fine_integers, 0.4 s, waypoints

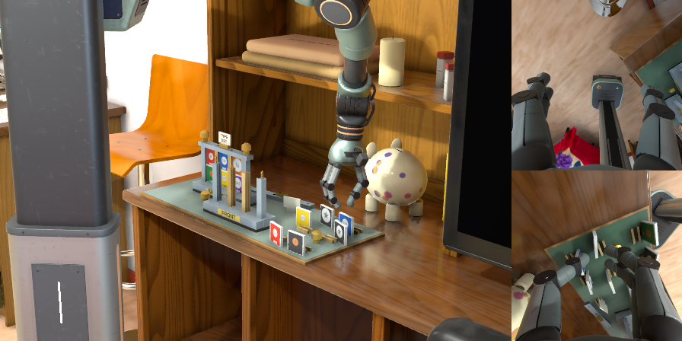R 196 -561 114, -3 7 -100, -45 89 8, 22, tips 0 -20 146, 12 19 147, -12 19 147. L 598 163 286, 0 0 -100, 0 -100 0, 126, tips 0 75 145, 12 -74 147, -12 -74 147. Base. Camera -1647 -489 741, 95 7 -29, 7 -100 0
19564,-56124,11384,7230,-30398,-1187,2154,0,-1975,14556,1152,1897,14700,-1152,1880,14702,59792,16263,28581,-31368,-5,-2,12610,0,7515,14544,1152,-7408,14653,-1151,-7408,14653,0,0,0

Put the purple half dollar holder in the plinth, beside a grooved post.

19593,-55969,11493,7223,-30360,-1118,2159,0,-1964,14564,1151,1851,14657,-1152,1870,14707,59851,16406,28476,-31406,-5,31,12610,0,7516,14543,1152,-7410,14652,-1151,-7410,14652,129,290,6
